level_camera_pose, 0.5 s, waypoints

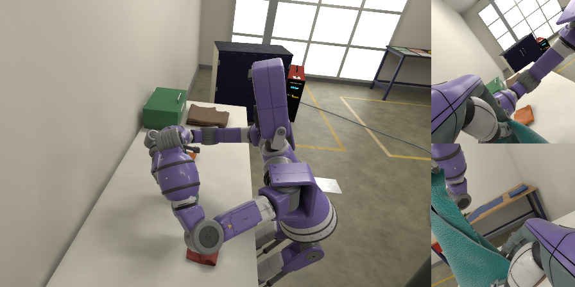R -109 758 879, 81 46 -37, -41 0 -91, 31, tips 15 24 124, 21 70 125, 4 71 125, -12 71 122. L -74 585 837, 2 94 35, -5 35 -94, 0, tips 16 -41 125, 22 -50 126, 5 -49 126, -13 -46 122. Base. Camera 991, 5 54 84, 100 -9 0
R473690470581546463459500409031t500500500i500500500m500500500r500500500 L482646459502594535495535406000t500500500i500500500m500500500r500500500 B500500500

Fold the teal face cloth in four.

R473690470581546464460500409018t500506500i500493500m500491500r500489500 Lt504463480i496524488m500513493r500499500
